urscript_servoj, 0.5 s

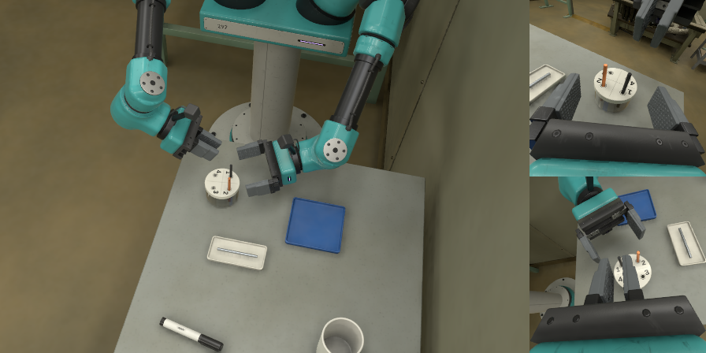R joints -7 61 49 42 71 83, 794 -28 142, 0 87 -50, 100 0 0, 16. L joints 1 58 69 79 54 54, 791 53 83, 40 -90 -18, -91 -40 0, 94. Camera 1530 181 1111, -58 -7 -81, -20 98 6
servoj([-0.1238, 1.0560, 0.8519, 0.7406, 1.2393, 1.4432]) # right
rq_move(212) # right
servoj([0.0194, 1.0171, 1.2030, 1.3859, 0.9375, 0.9415]) # left
rq_move(0) # left

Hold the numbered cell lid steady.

servoj([-0.1428, 1.0928, 0.8658, 0.7553, 1.1895, 1.4202]) # right
servoj([-0.0150, 1.1016, 1.1266, 1.4092, 0.9089, 0.9377]) # left
